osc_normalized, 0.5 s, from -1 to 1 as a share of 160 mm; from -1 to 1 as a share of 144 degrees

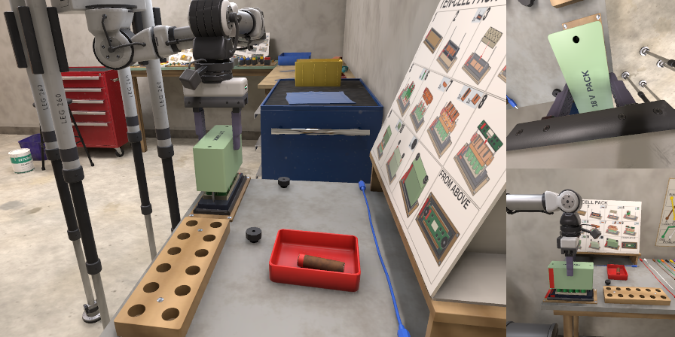R 718 -5 119, 0 0 -100, -76 -65 0, 57. Camera 1273 -373 327, -72 59 -37, 64 77 -3

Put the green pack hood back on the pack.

[-0.002, 0.000, -0.141, 0.000, 0.000, 0.000, 0.04]
